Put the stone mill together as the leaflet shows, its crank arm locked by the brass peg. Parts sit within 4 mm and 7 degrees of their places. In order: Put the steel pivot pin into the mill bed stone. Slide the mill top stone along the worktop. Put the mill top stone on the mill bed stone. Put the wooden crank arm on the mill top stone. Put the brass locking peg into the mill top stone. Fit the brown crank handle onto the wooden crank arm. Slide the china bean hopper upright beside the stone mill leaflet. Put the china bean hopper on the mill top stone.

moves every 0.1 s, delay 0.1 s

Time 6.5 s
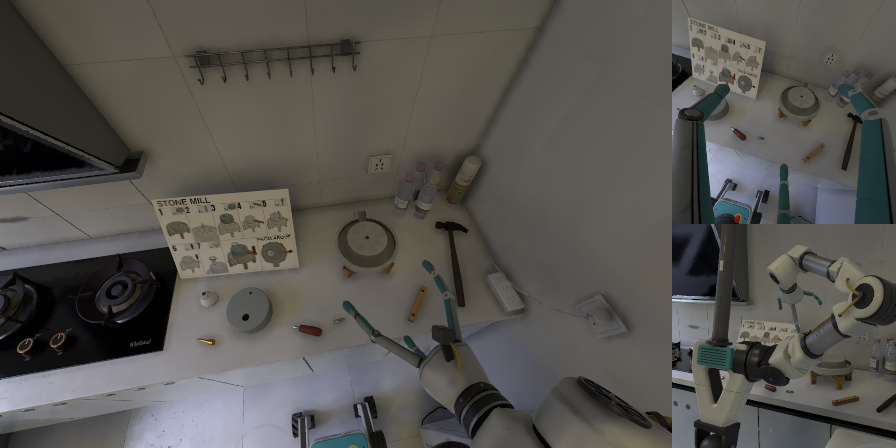C555 R530626290474560576595528511175t500404700i583548700m417548700e631599210

R499499499
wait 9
R499496497
R499490496501500500500e503496496
R499482495e503486491
R499473495e502476488
R499468496e501472489
R499468499e501472490
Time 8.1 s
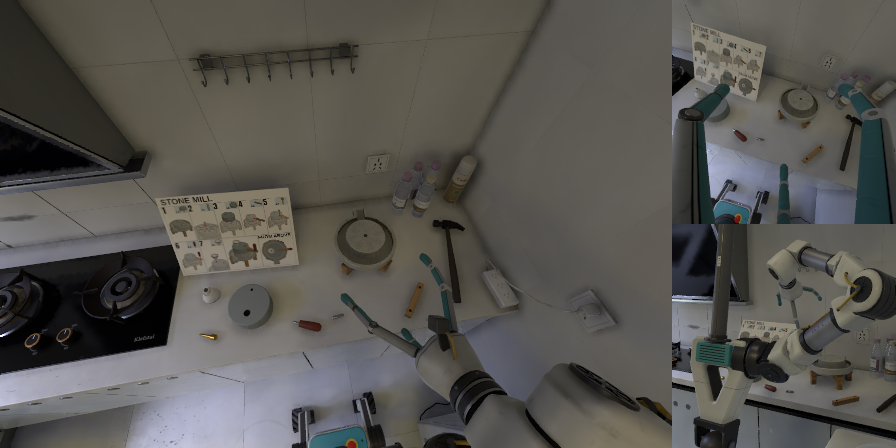C555 R529625295474559576595528511175t500404700i583548700m417548700e630599213

R499472500e501473492
R499474499e502474493
R499474499e502474493
R498474499e502474494
R498475500e502475495
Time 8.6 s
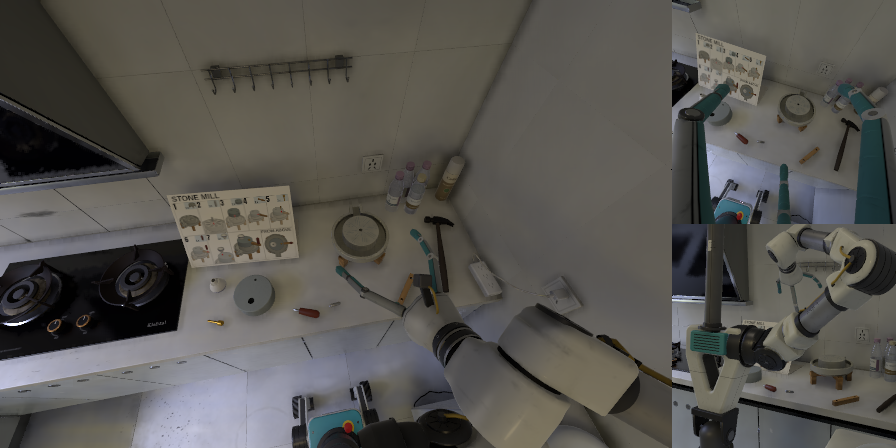C555 R526625309474559576595528511175t500404700i583548700m417548700e626597222

R499477500e502476496
R499477500e502476496
R499477500e502475496
R498480501e502474496
R498487501e503481498
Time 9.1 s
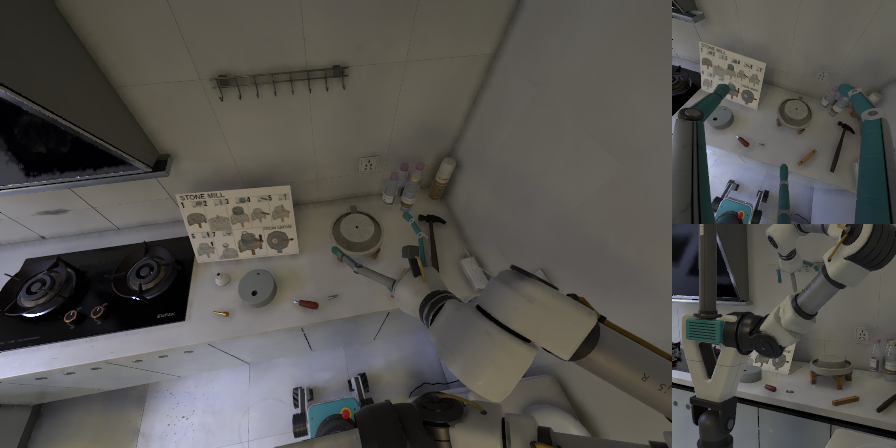C555 R524625320474559576595528511175t500404700i583548700m417548700e623595230

hold
R499499500499500500500
hold
hold
hold
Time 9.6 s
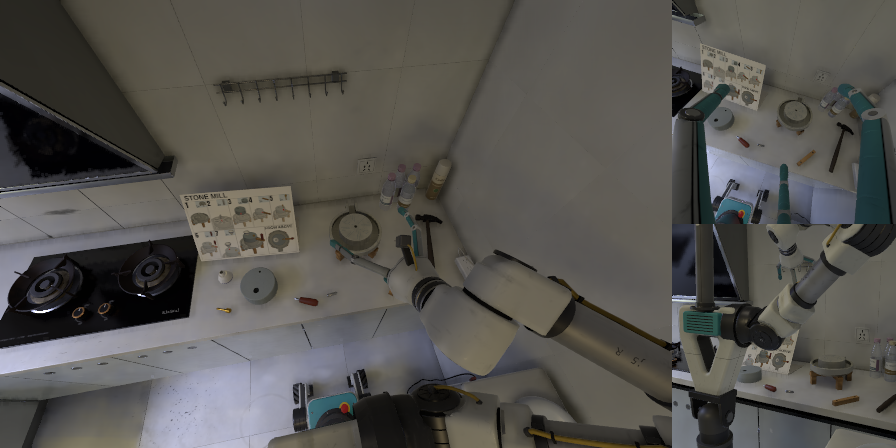C555 R523628325474560576595528511175t500404700i583548700m417548700e622594234

hold
B501505500
B501515500
B502528500
B503540500
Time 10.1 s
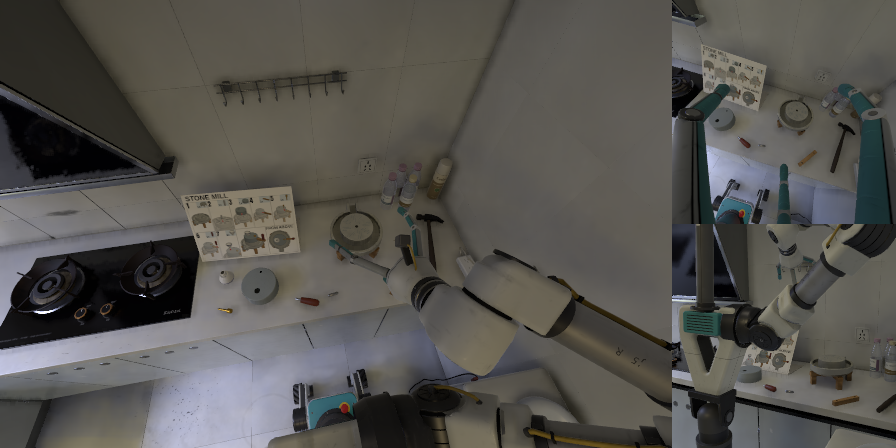C555 R522628324473560576595529511175t500404700i583548700m417548700e619594233

R490497497 B504550500
B505558501
B506563501
B506565500
B505565500
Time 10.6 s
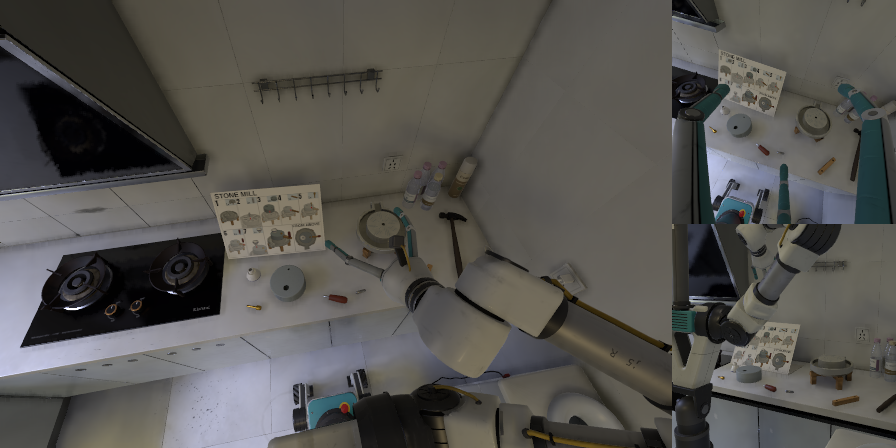C555 R520628324474560576595528511175t500404700i583548700m417548700e621591233

B505564501
B505561501
B505556500
B504548500
B503538500
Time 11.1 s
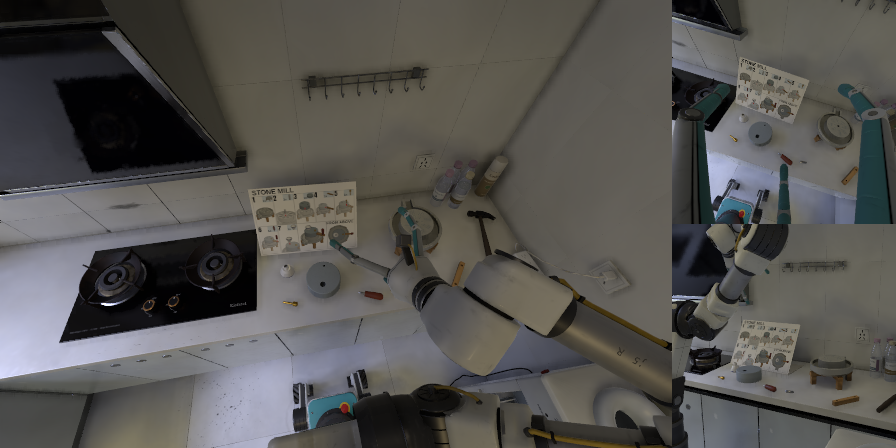C555 R524628325474560576595528511175t500404700i583548700m417548700e626594234

B502527500
B502515500
hold
hold
hold
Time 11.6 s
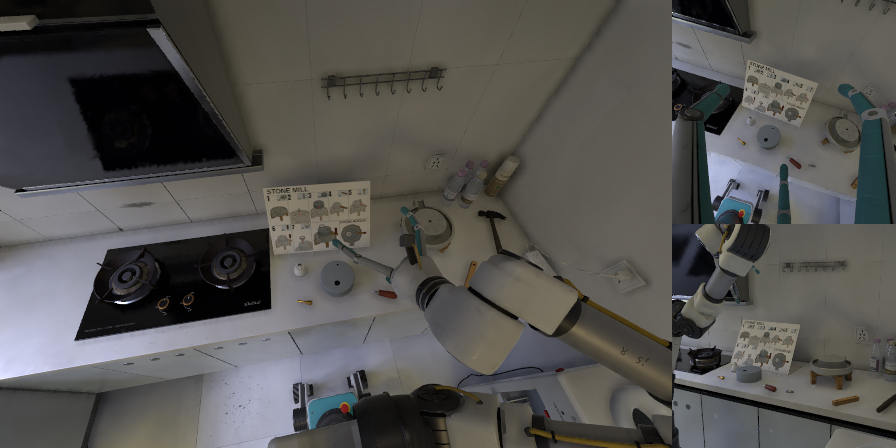C555 R526628325474560576595528511175t500404700i583548700m417548700e627596234

hold
hold
hold
hold
hold
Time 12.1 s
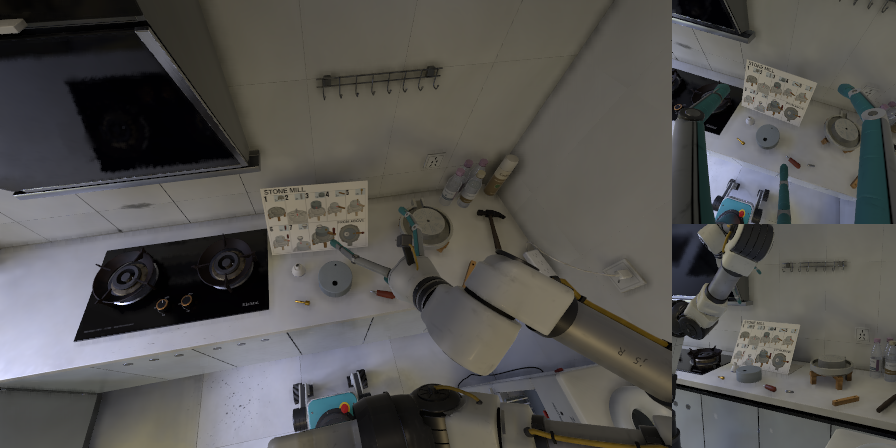C555 R523628325474560576595528511175t500404700i583548700m417548700e622594233

hold
hold
R506509506497502502500
R513521514493504504500
R522534523488506508500
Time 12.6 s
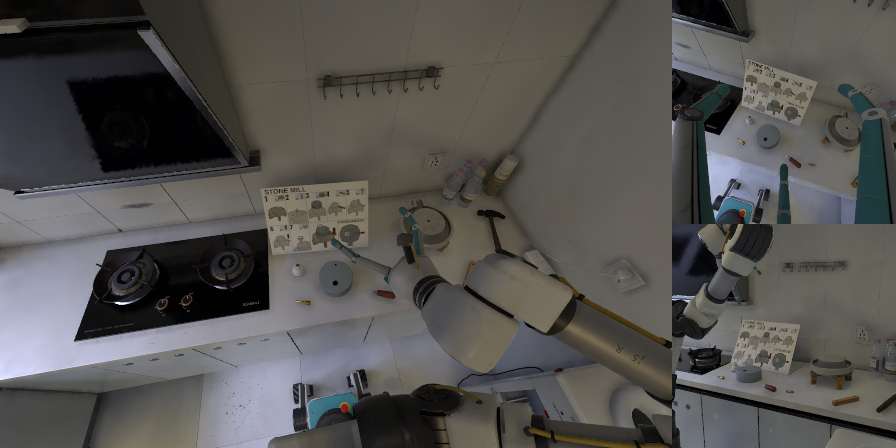C555 R525630326474561575595530509175t500404700i583548700m417548700e623594234

R526540526487507509500
R520530518490506507500e524532530
R509515508e519528531
Re515525531
Re512523530
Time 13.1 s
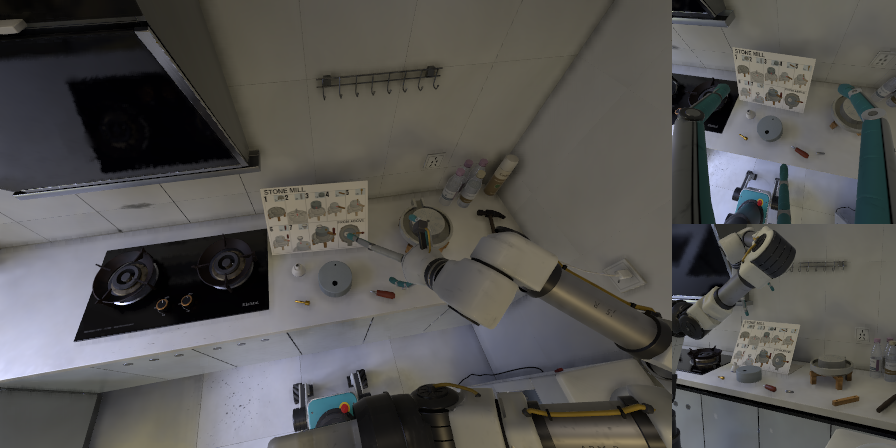C555 R532643333473568568592539497175t500404700i583548700m417548700e630605245

R498498499500500500500e511524528
Re510524527
Re509524526
Re507523525
Re506522523
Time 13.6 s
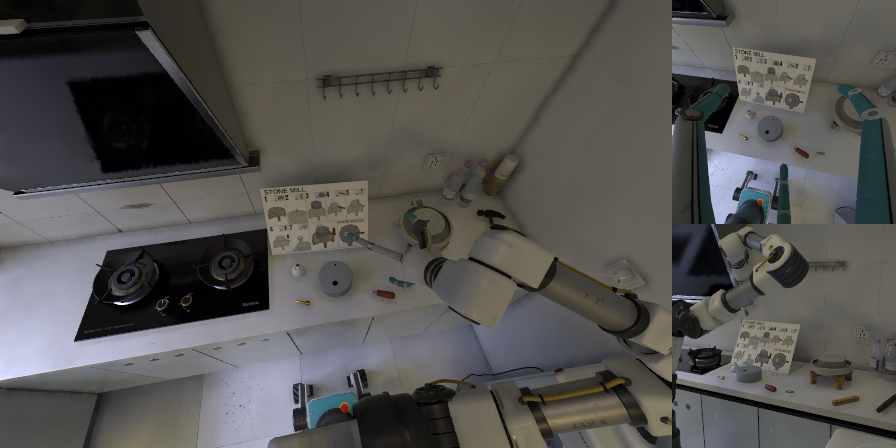C555 R532643333473569568592539497175t500404700i583548700m417548700e633612257

Re504520521
R506510503497502503500t500506500i495497500m505497500
R516527511492505508500t500512500i490494500m510494500
R524543516487507512500t500512500i490494500m510494500
R527550517485508515500t500511500i491495500m509495500
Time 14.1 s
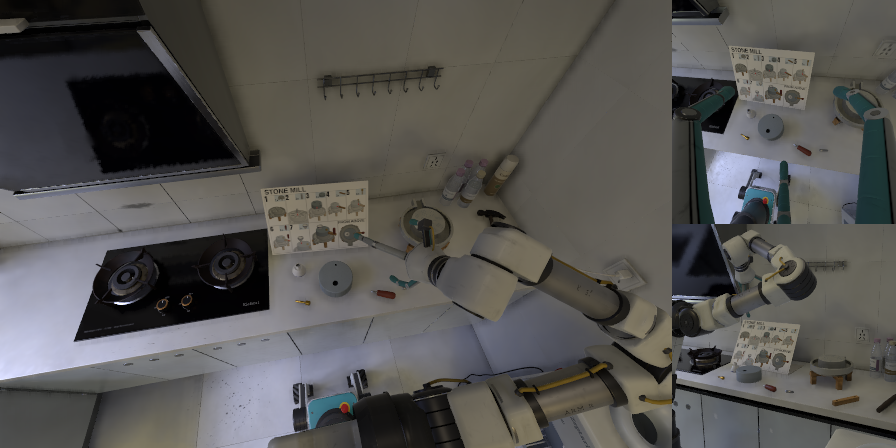C555 R536648336471571565589544492160t500414700i575543700m425543700e637621265

R524550514486507516500t500511500i490495500m510495500
R519548511487507518500t500511500i491495500m509495500
R513546509488506518500t500511500i491495500m509495500e506586493
R507543508489506519500t500511500i491494500m509494500e500582489
R502539508490506520500t500511500i491494500m509494500e496575484
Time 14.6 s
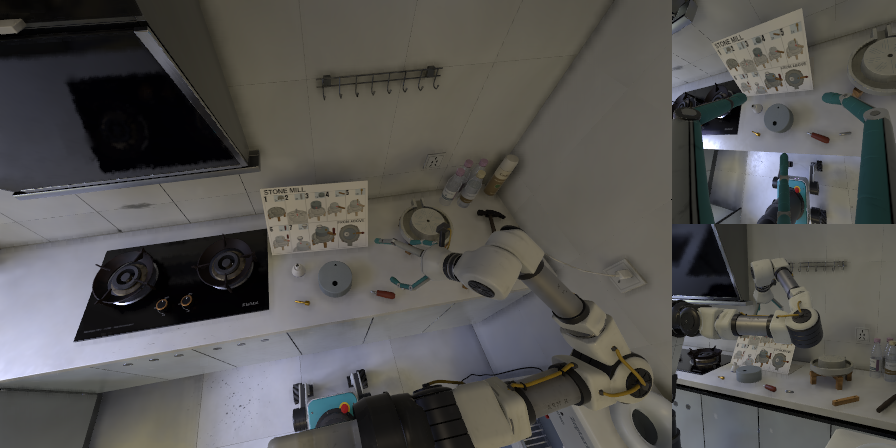C555 R544670341457574553573562472125t500432700i560535700m440535700e642656266

R497534508491505521500t500511500i490494500m510494500e492570483
R492530510492504521500t500511500i490495500m510495500
R488525512494504521500t500511500i490495500m510495500
R484519514495504522500t500512500i490494500m510494500
R481515516496504522500t500512491i490494497m510494497
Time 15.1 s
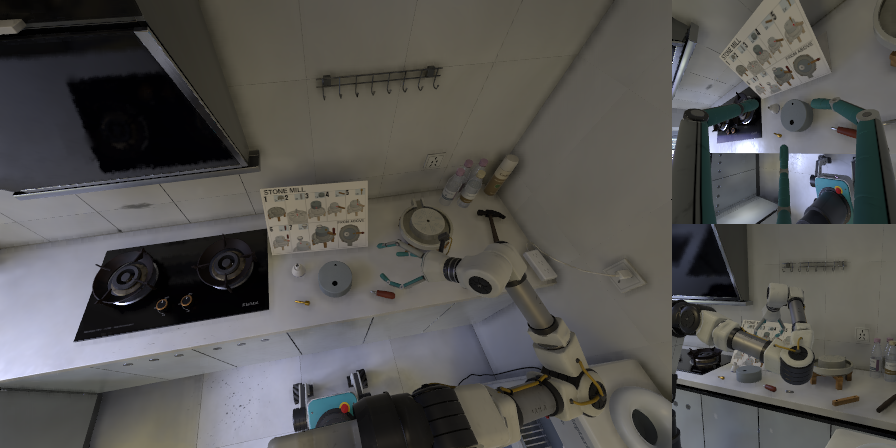C555 R540684345438563547548578459088t500451700i544526700m456526700e639683260

R479510520497504522500t500512479i490494486m510494486
R478505523497505522500t500511470i490494475m510494475
R477500526497506523500t500504487i492495473m508495473
R477497529496507522500t500503490i497499487m503499487
R479495531496508522500t500503497i499500501m501500501
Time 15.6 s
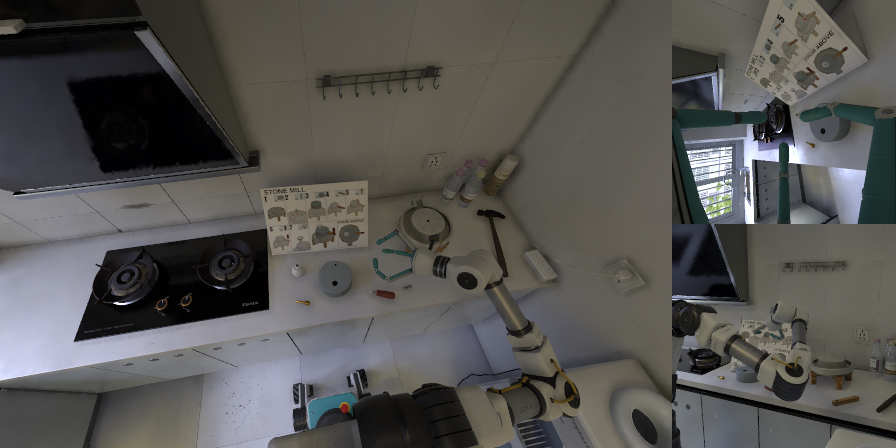C555 R531686356424542549516586451049t500468673i526515671m474515671e634697258

R482494534495509521500t500508493i494497502m506497502
R484493534493510520500t500501500i497498497m503498497
R487494534491511518500t500503497i494496491m506496491
R489495532489512516500t500496501i504502496m496502496
R491498529487512515500
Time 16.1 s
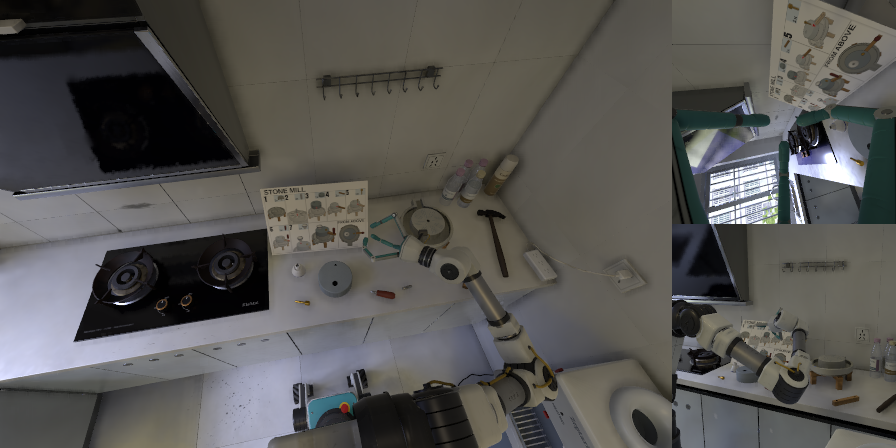C555 R524683371421524557483580442037t500474666i521512667m479512667e629704266

R494502525485511513500
R495506520483510511500
R497509515481510509500
R498512509480509507500
R499516502479508505500
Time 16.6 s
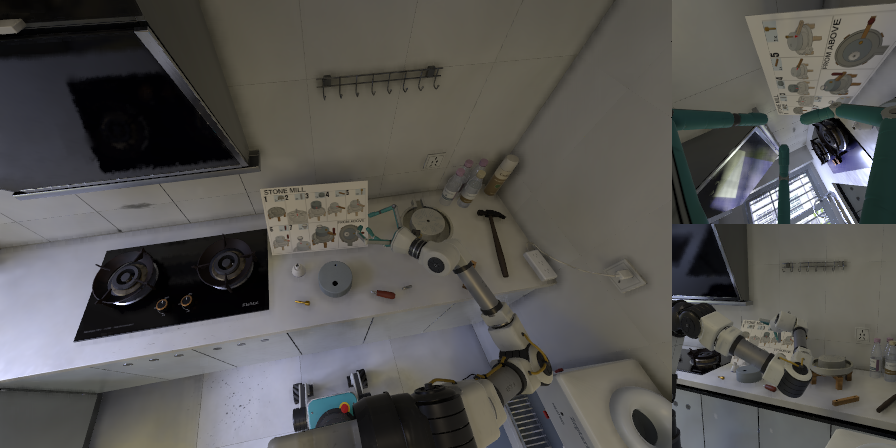C555 R522686382427525563459558430048t500470668i526515667m474515667e628702273

R500519497478507504500
R501521491478506502500
R503523486477505501500
R504524482477505499500
R506526478477505498500
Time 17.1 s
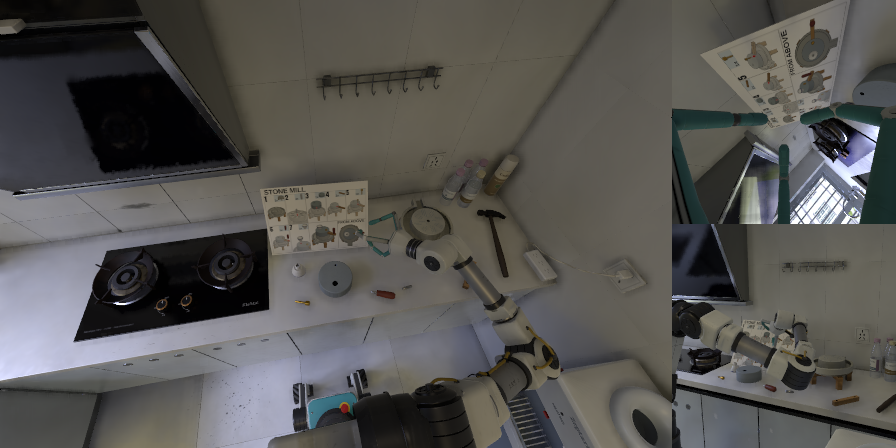C555 R523696380431543559449530419048t500470668i526515667m474515667e630696276

R508526474477505497500
R510527472477505497500
R513527470477505496500
R514527469478505495500
R517526468478505494500
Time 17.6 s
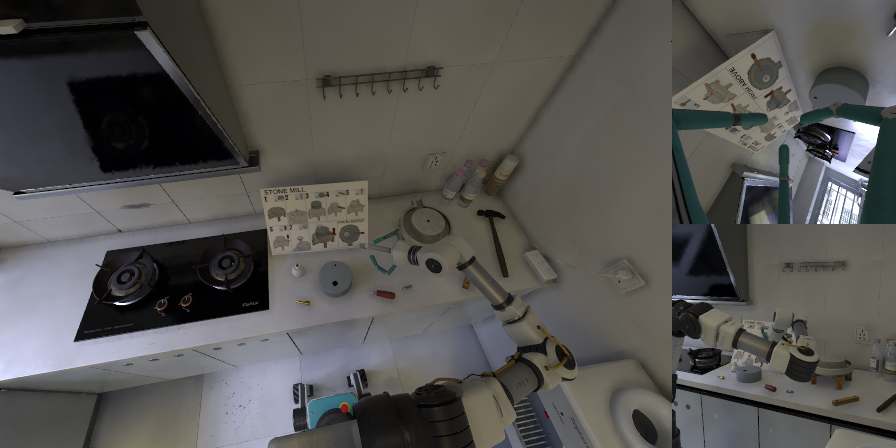C555 R528710367438564546443503418048t500470668i526515667m474515667e634688275

R518526468478506494500
R521526469478507493500
R523527470479507493500
R525527472480508492500
R527527475480509491500
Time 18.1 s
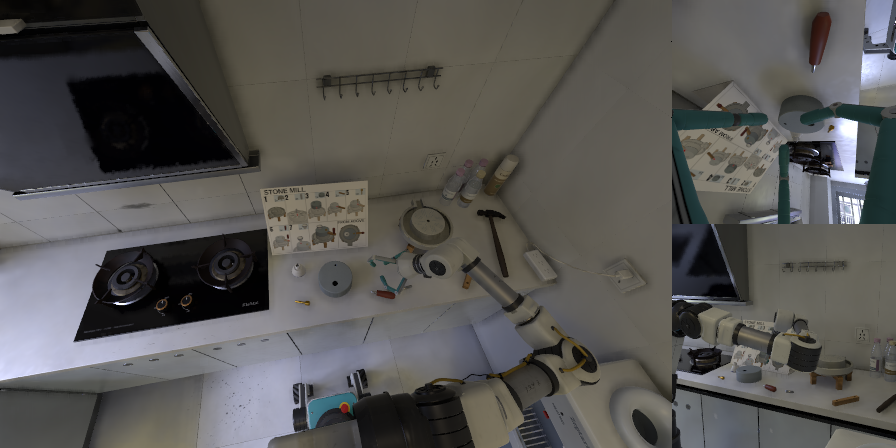C555 R538724353449581527434483426048t500470668i526515667m474515667e638679272

R529527480481510489500
R531527485483511488500
R532528490485511486500
R534528495486512485500
R535528502488512483500
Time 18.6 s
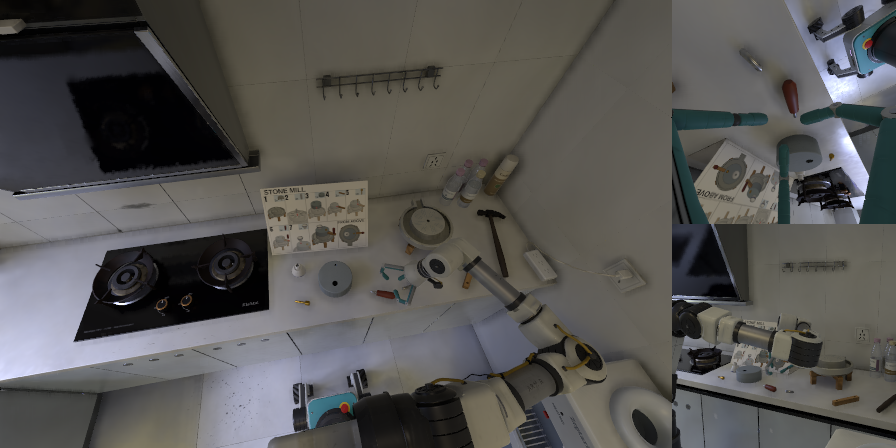C555 R553738345466594511420478443048t500470668i526515667m474515667e639675272

R536527508490512482500
R534524510492511482500
R530520511494510484500
R524514509497507487500
R516508507499505490500
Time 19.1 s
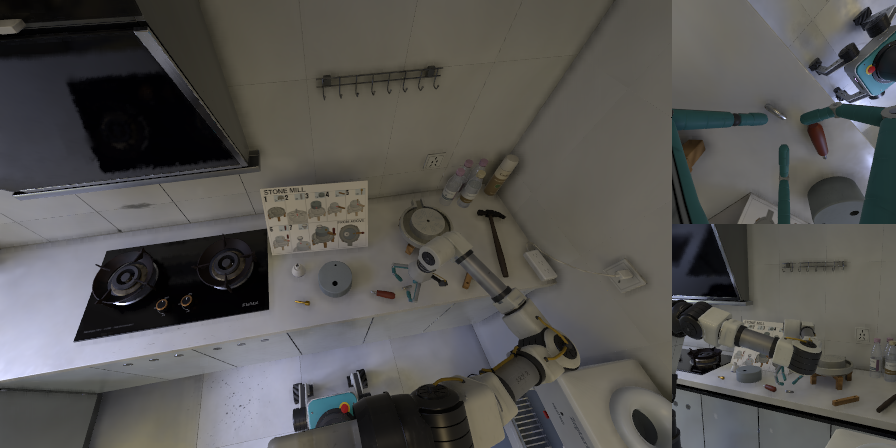C555 R570749347491600501408492460048t500470668i526515667m474515667e634684278

R510504503499503493500
R505502502
R502501500500501498500
R501500500
hold
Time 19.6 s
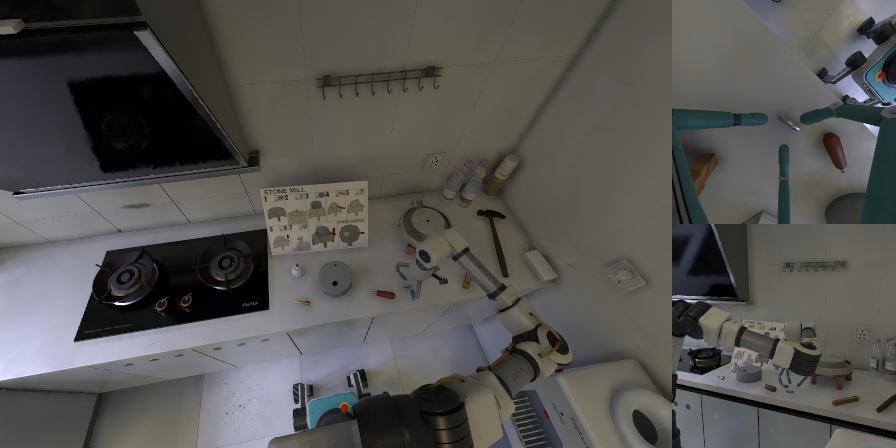C555 R575752349499600500407499464048t500470668i526515667m474515667e632686281

R500499500
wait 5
R498498498
R497497498
hold
hold
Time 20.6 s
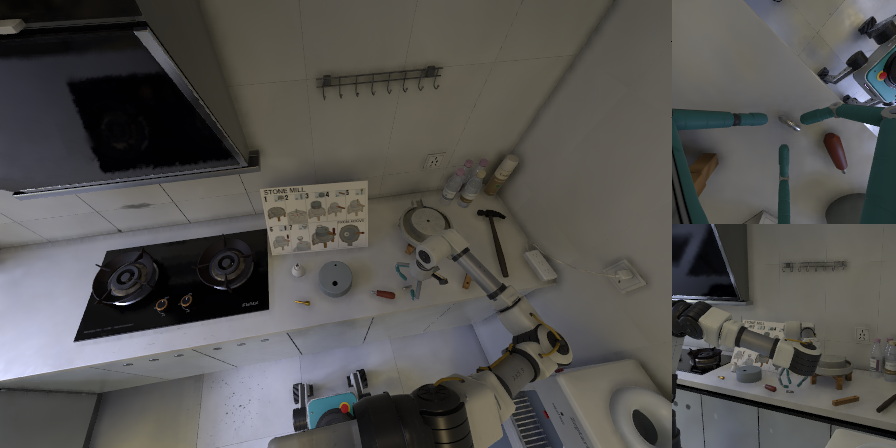C555 R575752349499600500407500464048t500470668i526515667m474515667e632686281

hold
R500505499500504499500t500502500i498499500m502499500
R501511500500507499500t500507500i493496500m507496500
R501517500500507499500t500501500i499499500m501499500
R500517500500505500500t500506497i492496497m508496497
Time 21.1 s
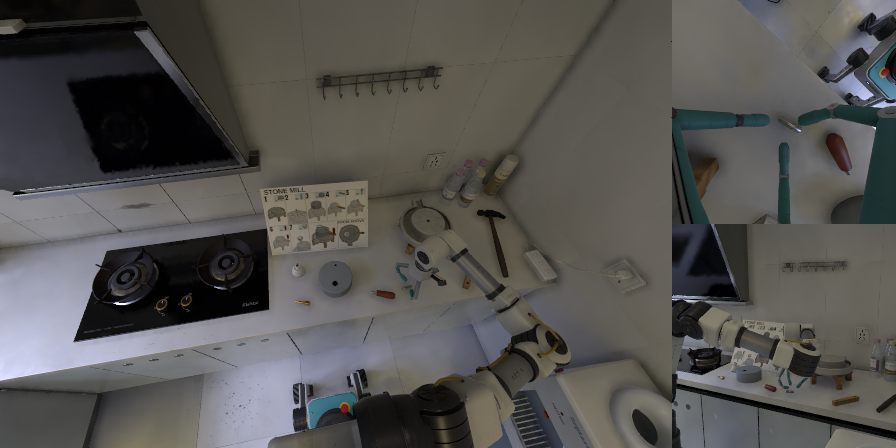C555 R575754349500600500405500469038t500474668i522513667m478513667e632687281

R499516499500503500500t500503500i498499500m502499500
R499513499t500504501i496498501m504498501
R499510499t500503501i498499501m502499501
R499506499t500508496i490494496m510494496
R499504499t500502500i499499500m501499500
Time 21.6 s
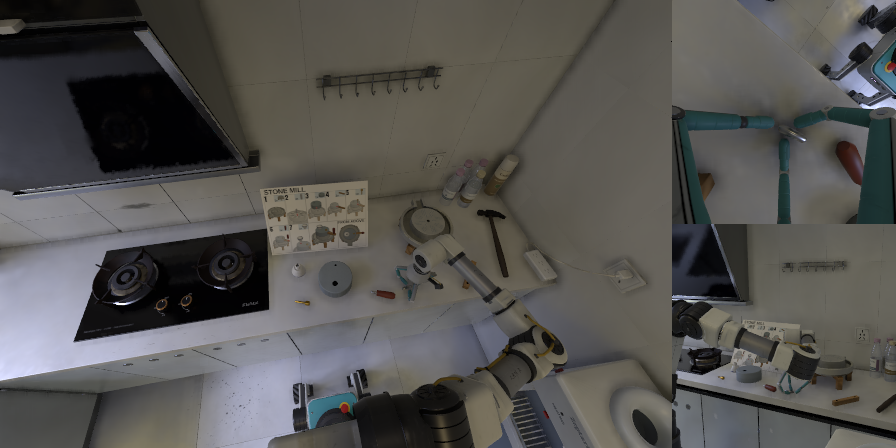C555 R575761349500600500404500472027t500480667i517510667m483510667e631689280

R499502499
hold
Rt500497502
Rt500497502
Ri501501501m499501501
Rt500496503
hold
R500500499
R500500499t500500502i498499501m502499501
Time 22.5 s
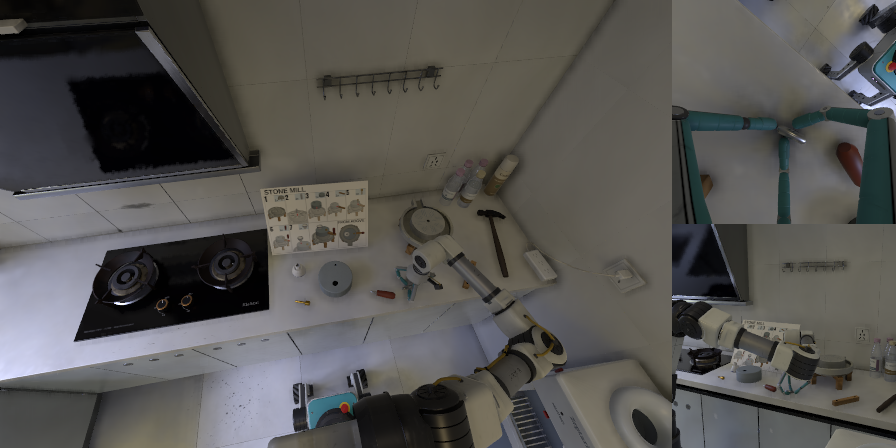C555 R575761350500600500404500472024t500482666i516510667m484510667e631690281

Rt500503501i496498500m504498500
Rt500504501i496497500m504497500
Rt500504501i496497500m504497500
Rt500504501i496497500m504497500
Rt500504501i496498500m504498500
Rt500500501i499500499m501500499
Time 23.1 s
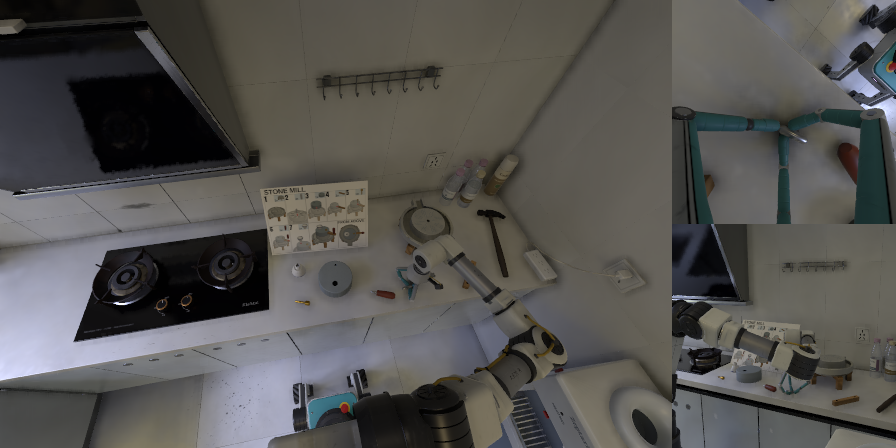C555 R575761350500600500404500472013t500487667i511506668m489506668e631689281

Rt500502498i496498497m504498497
Rt500503497i495497496m505497496
Rt500503498
Ri495498498m504498498
Rt500502500
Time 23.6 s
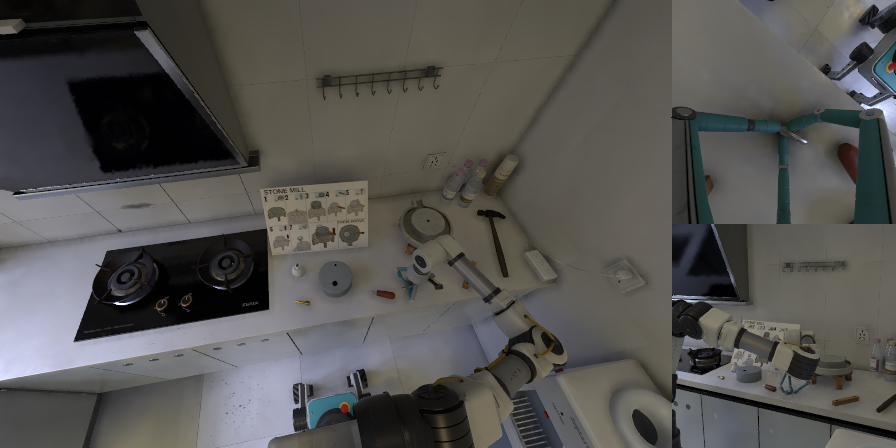C555 R575761350500600500404500472010t500489666i511505666m490505666e631689280

hold
hold
R499496499
R499492499
R499488499
R499486499
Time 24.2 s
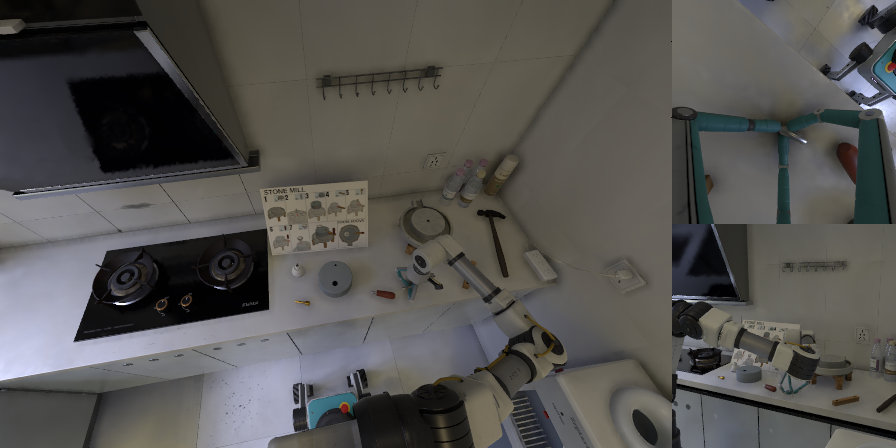C555 R575761349500600500404500472010t500489666i510505667m489505667e631689280

R499486500500499500500
R500485501501497500500
R501483503503495501500
R502479506504492502500
R505470514506489503500
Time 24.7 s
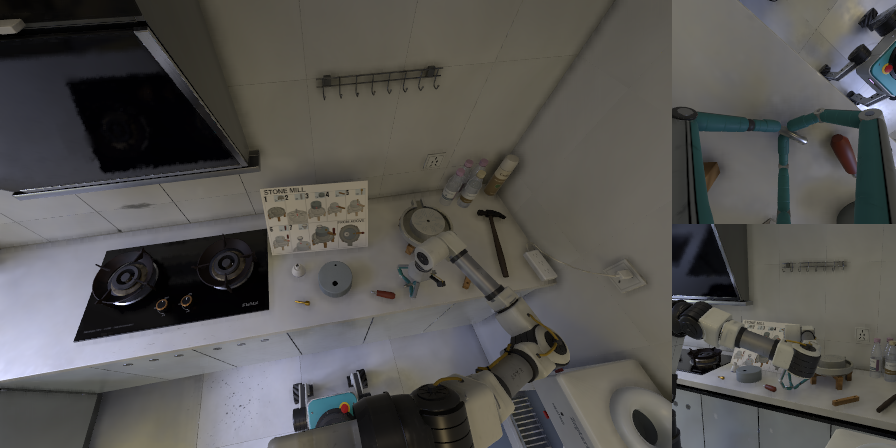C555 R575755350500600501405500469010t500489666i510505667m489505667e632687280

R506461523508485504500
R509453531510483503500
R510449535511482503500
R512449538512483503500
R512450540513483503500
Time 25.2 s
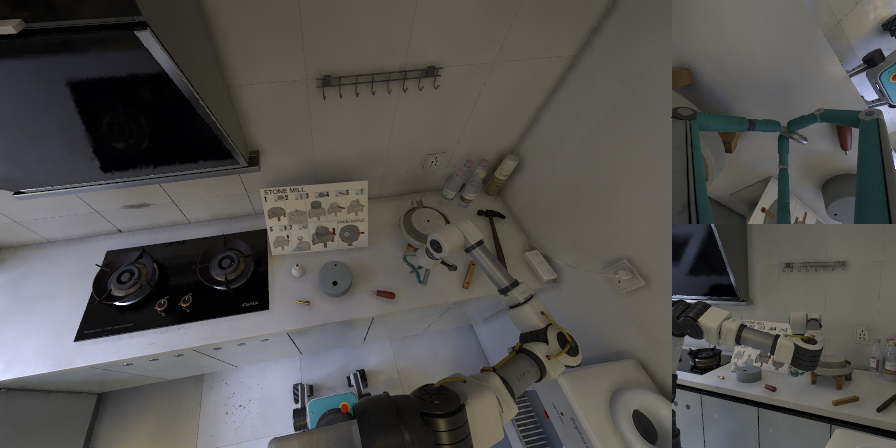C555 R578738361494599512414501449010t500489666i510505667m489505667e634681281

R513452540514482502500
R512453540514482502500
R512456539515482501500
R511460538516483501500
R511463536517483500500
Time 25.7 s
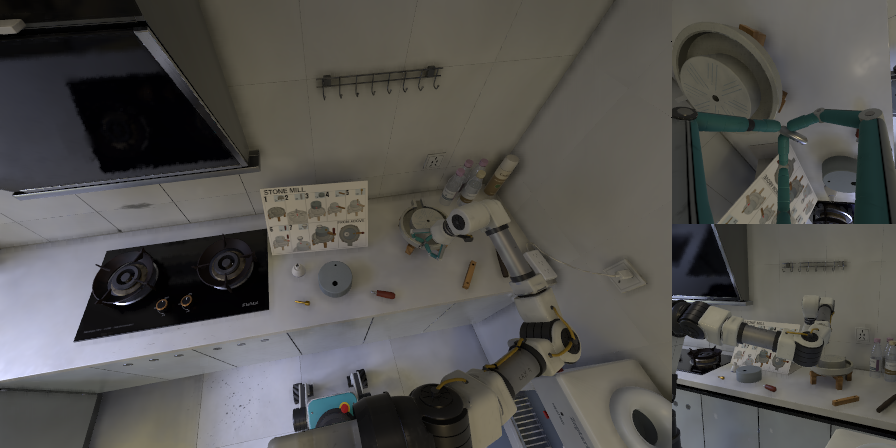C555 R583717380484594529430510429010t500489666i510505667m489505667e633677284

R511467534517484500500
R510471532518484500500
R510475529518485499500
R509478527519485498500t500503498m505499499
R508481525519486498500e501508494
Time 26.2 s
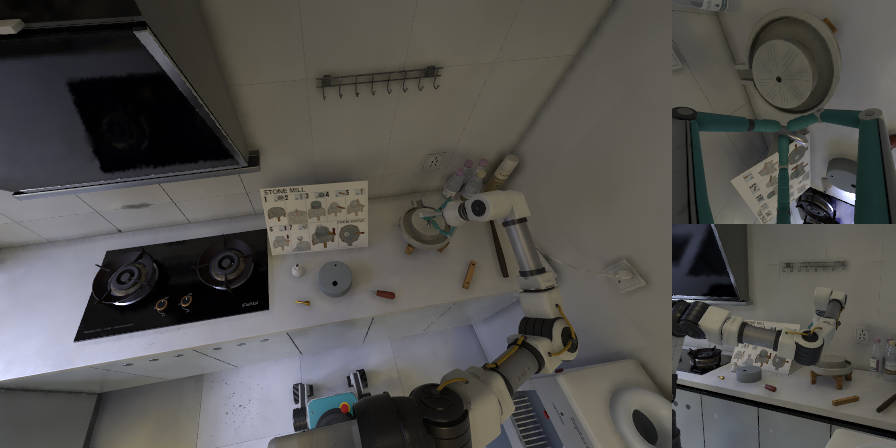C555 R588703397474585547450530419010t500489666i510505667m489505667e632677285

R507486523519486497500
R507490520519487497500
R507493518520487496500
R506497516520488495500
R505501513520488495500
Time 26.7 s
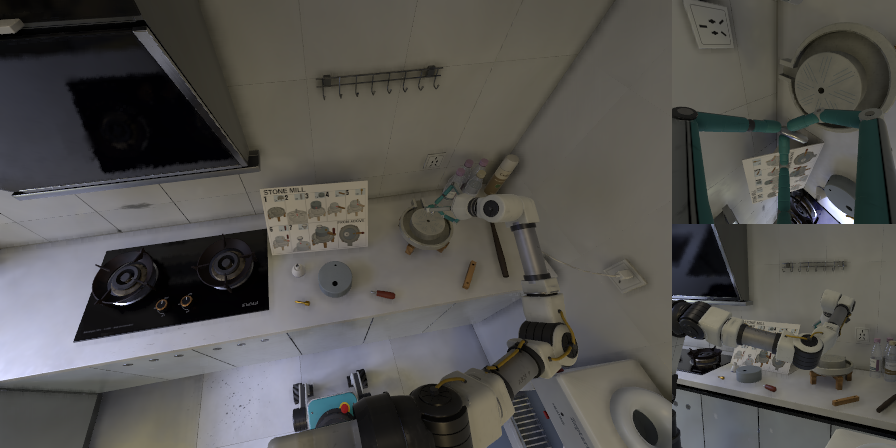C555 R591696409465570562469554422010t500489666i510505667m490506668e633680282

R504505511520489494500
R503510509520489494500
R502514506520490493500t500501500i495499498e491536488
R502518503520490492500
R501522501520491491500
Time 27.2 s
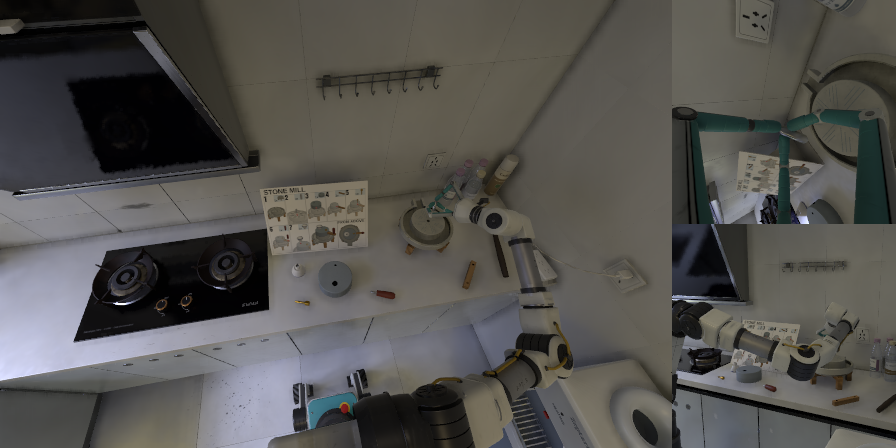C555 R593699415459553574488578438010t500489666i510506667m490506668e632689277

R501526498520492491500m505497497
R500529496520492491500
R499528495518493491500
R499525495515495491500m505498497
R499518496511497493500
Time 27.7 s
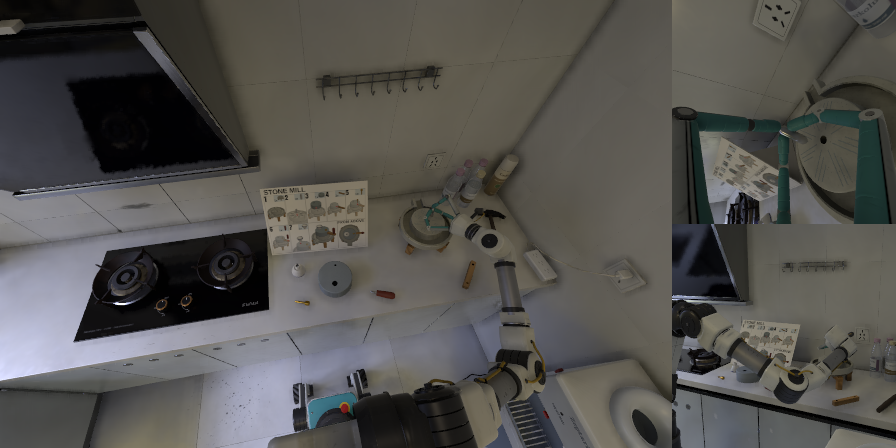C555 R593709415454535582506593463010t500489666i510506667m490506667e625709270

R498512497508498495500
R498506498
R498503499503499499500
R499500499
R499500499501500499500
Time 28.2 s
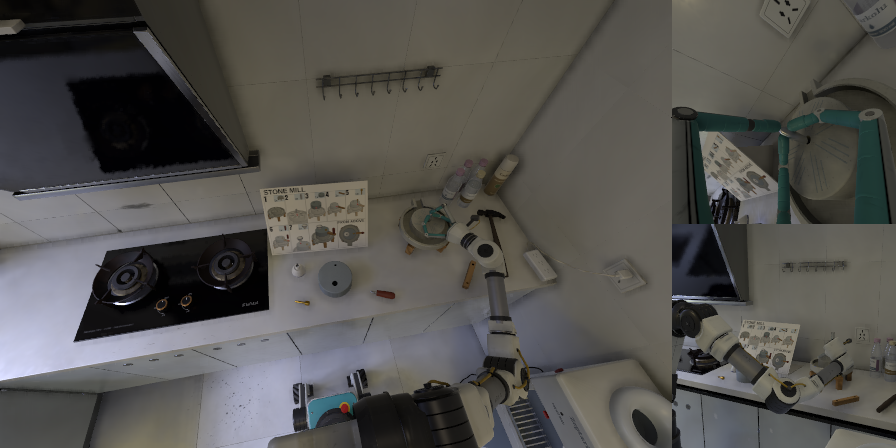C555 R593715415454528584514596475010t500489666i510506667m490506667e619717267

hold
hold
hold
R499498500499499499500
R498498501497499499500
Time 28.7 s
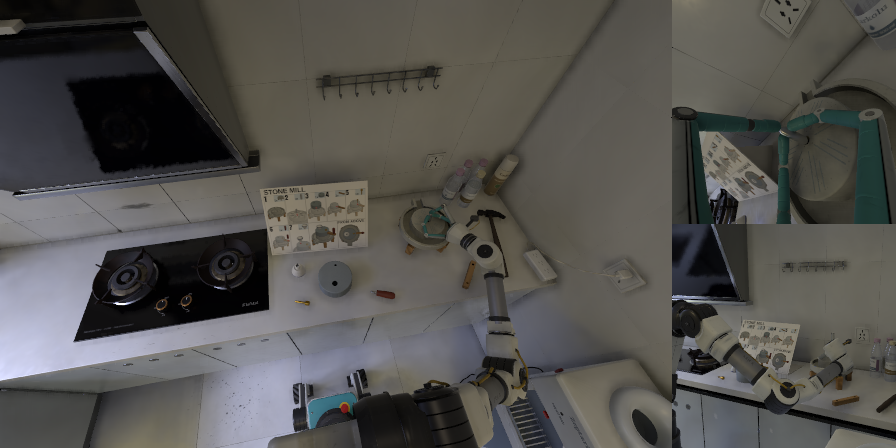C555 R593716415454528584514596476010t500489666i510506667m490506667e619717267

R497498503496499498500
R495499503495500497500
R496499502496500497500
R497499501
R498501499
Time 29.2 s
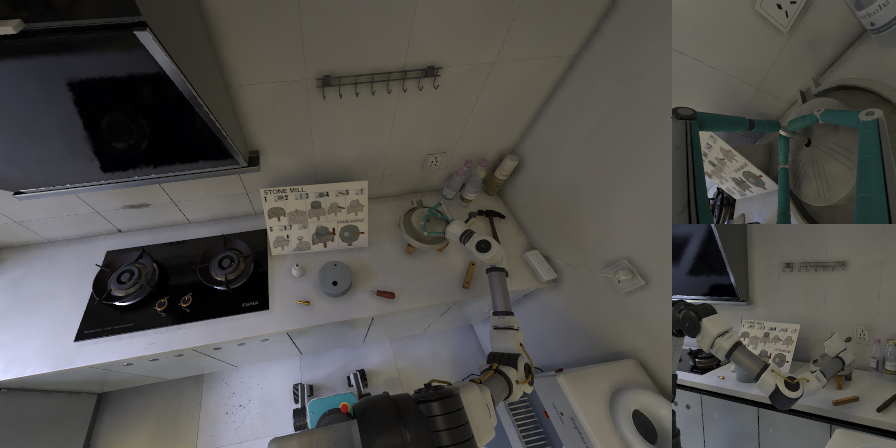C555 R592716416454535582518594470010t500489666i510506667m490506667e622713270

R499502499
R499503498
R500503497
R500503496
R501502495m505499498
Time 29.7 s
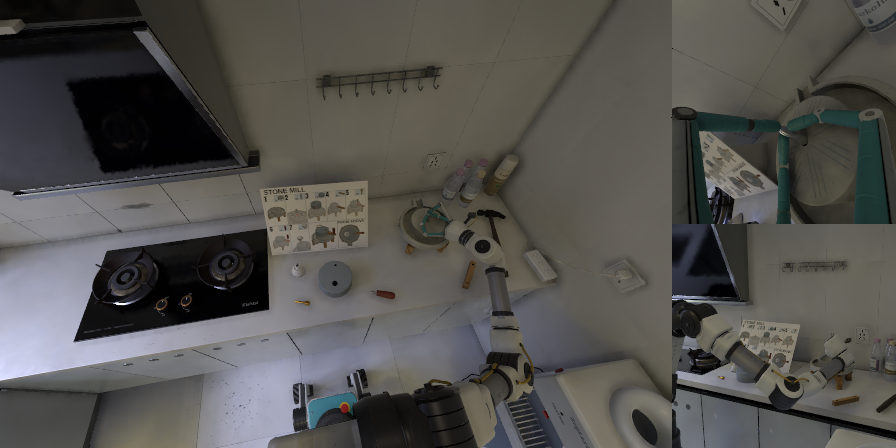C555 R592718416454535582518594470010t500489666i510506667m490506667e622713270

R501500495499500499500
R501499495
R501499496498500499500i495498497
R500500497498500499500
R500499498497500498500
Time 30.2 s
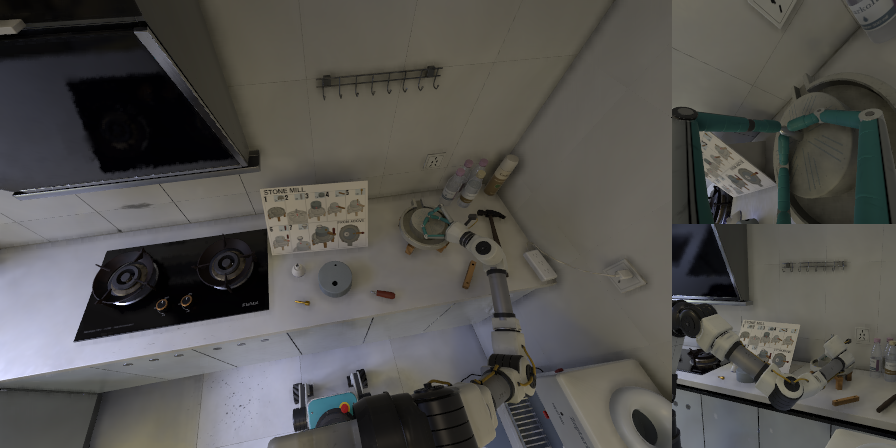C555 R593719415454537581519593468010t500489666i510506667m490506667e622713269

R499499499495500497500
R499500499494500496500
R499500499493500496500
R499500499492500495500
R499501498492499496500
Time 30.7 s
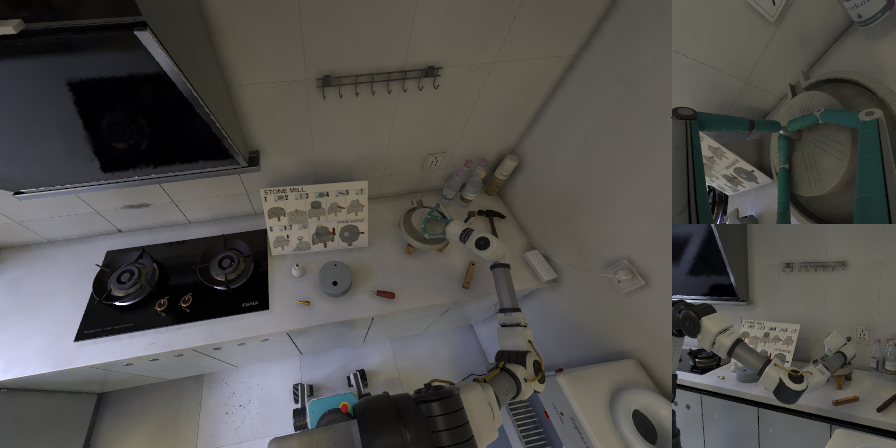C555 R593720415456545578523589461010t500489666i510505667m490505667e626707270

R500500499494500496500
R500500498495500497500m506499497
Rm506500497
R499500498498500499500
Rt500500501i494499497
